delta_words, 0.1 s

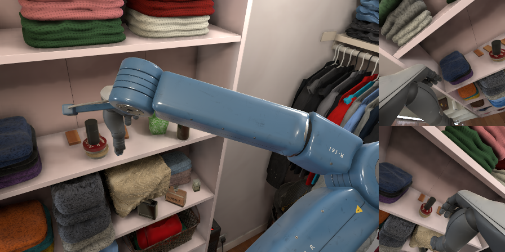R -164 406 575, -11 97 20, -34 -22 91, 72, tips 21 20 177, 30 113 178, 6 113 178, -17 113 173, -40 116 155. L -432 368 373, 0 100 0, 66 0 -75, 136, tips 21 16 175, 30 -148 177, 6 -149 178, -18 -150 173, -40 -147 146. Camera 2057, 4 53 84, 100 -7 0

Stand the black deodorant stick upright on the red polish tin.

done
